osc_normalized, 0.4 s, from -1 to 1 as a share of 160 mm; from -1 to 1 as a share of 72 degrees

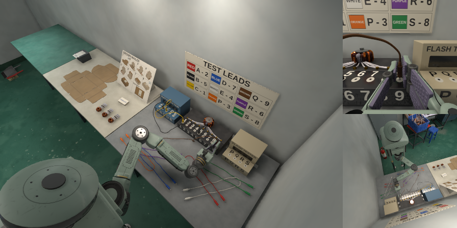R 859 -157 94, 100 0 0, 0 -100 0, 10. Base. Camera 262 -396 1122, 44 46 -77, 69 -73 -4

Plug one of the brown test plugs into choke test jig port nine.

[-0.003, -0.002, -0.057, 0.000, 0.000, 0.000, 1.00, 0.000, 0.000, 0.000]
